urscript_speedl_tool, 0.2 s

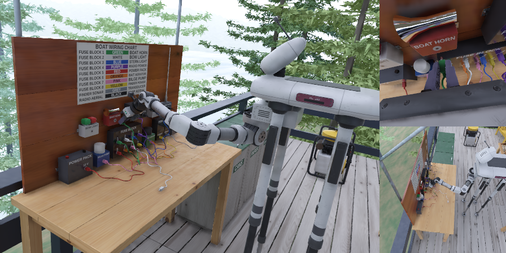R -315 477 1492, -60 71 36, 51 -1 86, 13. Base. Camera 732, 3 30 95, 99 -11 0

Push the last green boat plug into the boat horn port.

speedl(in_tool([0.049, -0.019, 0.031, 0.02, 0.06, -0.01]), a=5)
rq_move(255)
set_base([0.000, 0.000, 0.00])
